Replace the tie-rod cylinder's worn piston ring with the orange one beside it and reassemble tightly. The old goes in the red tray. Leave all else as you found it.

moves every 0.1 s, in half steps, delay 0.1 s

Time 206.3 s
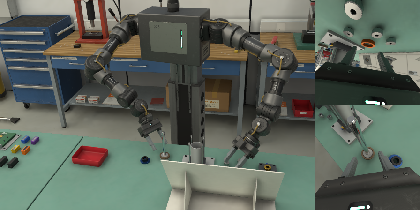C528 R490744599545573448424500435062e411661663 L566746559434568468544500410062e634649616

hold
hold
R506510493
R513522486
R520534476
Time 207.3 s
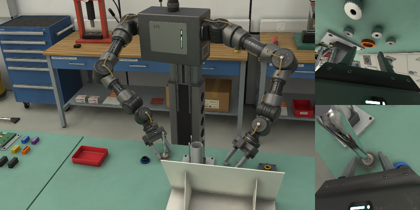C528 R495752593545573449424500434062e420667661 L566746559434568468544500410062e634649616

R500502500
hold
hold
R500500500500500500460
R500500500500500500460
R500500500500500500460
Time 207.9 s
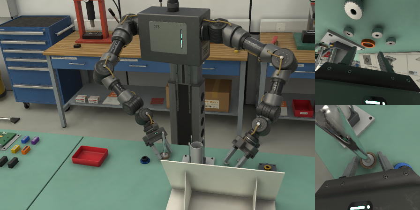C528 R495753593545573448424500435052e421667660 L566746559434568468544500410062e634649616

R500500500500500500460
R500500500500500500490
R500500500500500500490
R498500501500500500490
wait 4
R501482502
R501462502
R500436500e480452489
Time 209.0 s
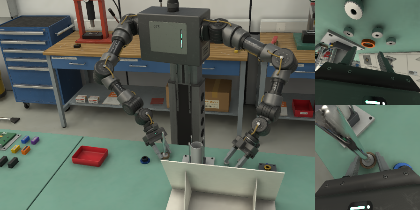C528 R495752593545573449424500434047e421667660 L566746559434568468544500410062e634649616

R499422498e479440485
R502412499
R500412500
R500412500
R500412500
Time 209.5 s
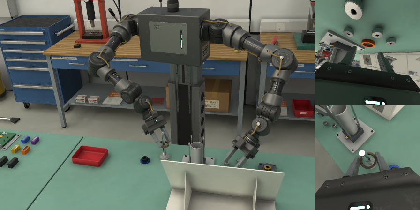C528 R495734593545573448424500435047e416654658 L566746559434568468544500410062e634649616

R502412499
R497414499
R491424499500504500500
R477440501500510500500
R446470501500516500500
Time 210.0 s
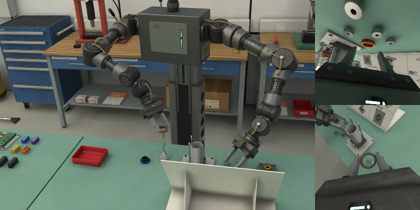C528 R494713593544573448424500435047e412639657 L566746559434568468544500410062e634649616

R412500503500518500500e445488530
R389524504500518500500
R380536505500518500500
R379542506500518500500
R379542506500518500500
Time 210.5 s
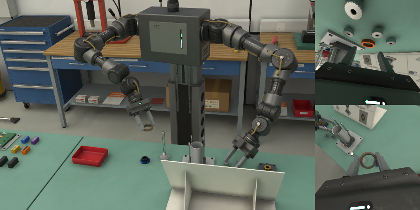C528 R474713593536573442415500447047e399638664 L566746559434568468544500410062e634649616

R377542507500520500500
R379540506500518500500
R379542506500518500500
R379540506498518501500e458518550
R377542507498520501500e462514549
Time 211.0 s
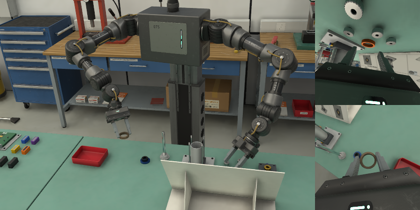C528 R445723594527573437408500460047e385644678 L566746559434568468544500410062e634649616

R379540506500520500500e468516546
R377542507500518500500e471522545
R379542506500518500500e476522541
R391540505498518501500
R413538504500520500500
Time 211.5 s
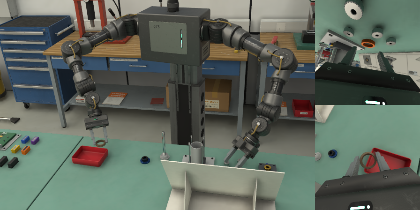C528 R415733596517573434403500475047e377648689 L566746559434568468544500410062e634649616

R443532505500520500500
R470524502500518500500
R489514500498512501500
R496508500
hold
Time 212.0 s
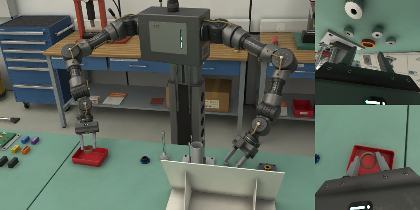C528 R402740596508573432401500489047e377653692 L566746559434568468544500410062e634649616

R498502501
hold
hold
hold
R502514499
R500528500
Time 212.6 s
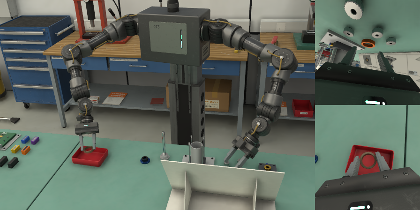C528 R402741597507572431401500490047e377654692 L566746559434568468544500410062e634649616

R501546502
R500552500
R502544499
R500530500
R500514500
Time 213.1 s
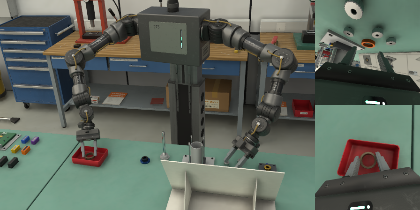C528 R402751596507572431401500489047e380661691 L566746559434568468544500410062e634649616

R501510502
hold
hold
hold
L491510495500498500500
L481520491
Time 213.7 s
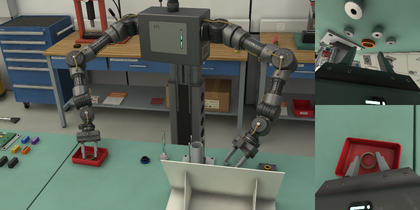C528 R402753597507572431401500489047e381662690 L566746559434568468544500410062e634649616

L468532485
R500500500502500499500 L464534483
L470530487
L481520491500500500500
L491510495
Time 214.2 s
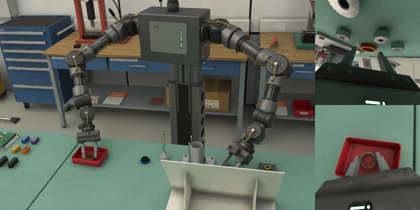C528 R402753597507573432401500490047e381662690 L559752556434568468544500410062e627655612

L495504498
L497502499
hold
L500500500
hold
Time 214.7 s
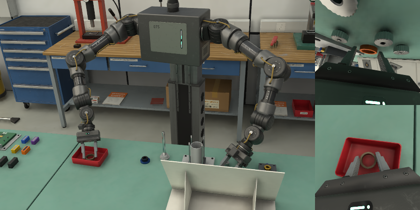C528 R402753597507573432401500489047e381662690 L558754556434568468544500410062e625656611

L500498500500500500460
L500500500500500500460
L500500500500500500460
L500500500500500500460
L500500500500500500490
L500500500500500500490
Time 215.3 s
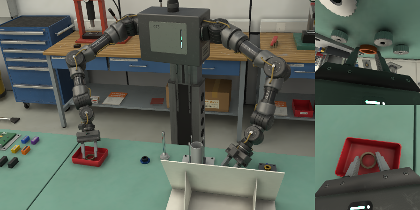C528 R402753597507573432401500489047e381662690 L558754555434568468544500410047e625656611

L500500500500500500490
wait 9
R500500500500500500510
hold
hold
hold
hold
hold
R500492500 L500494500
R498476501 L500482500
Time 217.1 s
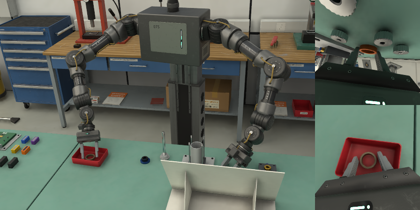C528 R402753597507573432401500489057e381662690 L558754555434568468544500410047e625656611

R502458499498498501500 L498456501
R509446501496496500500 L497426503500502500500
R532448504491494499505 L490402507
R560462507490492498500e493486503 L481392512
R591482509490490498500 L471394519500504500500
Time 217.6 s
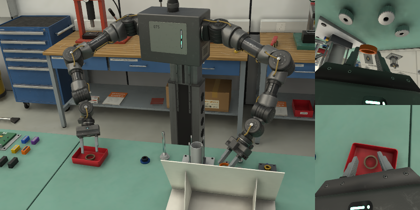C528 R404744597509571430401500487058e377657692 L557741556434568468544500410047e630648613

R609494510488490498500 L463402520e522450510
R618506513488490498500 L451412527
R621508514488488498500 L437418536502502499500
R617508513488490497500 L425428543502504499500
R617508515488490497500 L414438548
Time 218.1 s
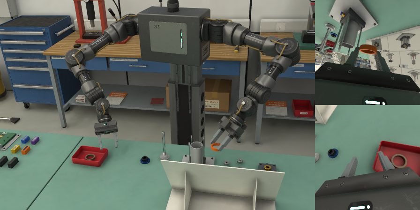C528 R429742599516564425402500479062e381661690 L547719562434568469542500409047e636637616

R618510513488490497500e542542476 L406454555500504500500
R619510508488488497500 L399464558
R608512500490490496500 L395474560501504502500e439492454
R590518488490490496500 L393478561
R565518479490490496500 L391482561
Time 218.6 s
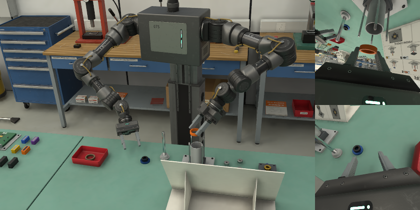C528 R457745602524556421404500471062e391672684 L525707575433568471540500408047e627634609

R535516481488490497500 L392486563500502500500
R515508485490492498500 L396494562
R506504493 L404506556500504500500e400504458
R502500495 L422522546e412514468
L444538532
